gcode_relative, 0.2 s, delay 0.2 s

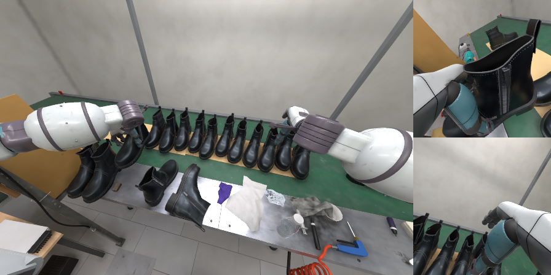R 639 -249 325, 47 0 -88, 83 -35 44, 112, tips 22 -8 154, 30 124 154, 6 125 154. L 583 477 189, 10 -1 -100, -5 -100 0, 65, tips 21 -11 153, 30 -95 155, 6 -98 154. Base. Head 8 42. Camera 128 12 695, 74 10 -67, 14 -99 0

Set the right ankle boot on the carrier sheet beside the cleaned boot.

T1 G91 G1 X0.0 Y0.0 Z0.0 A0.0 B0.0 C0.0 S112.4
T2 G91 G1 X45.6 Y31.2 Z-0.4 A-0.1 B-0.2 C-0.9 S50.5
